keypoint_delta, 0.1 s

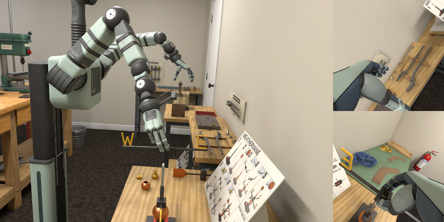R 10 287 759, 36 93 -1, -3 1 -100, 24, tips 13 21 104, 20 58 105, 5 58 105, -9 36 47. L 107 168 1537, -1 100 0, -98 -1 21, 81, tips 13 10 103, 18 -89 104, 3 -89 105, -11 -90 102. Base. Camera 582, 1 23 97, 100 -5 0

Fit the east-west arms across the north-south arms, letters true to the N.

R498514501500499484500499514t503526490i499486496m499488495r500500500 L500500500500500500500500500 B500500500
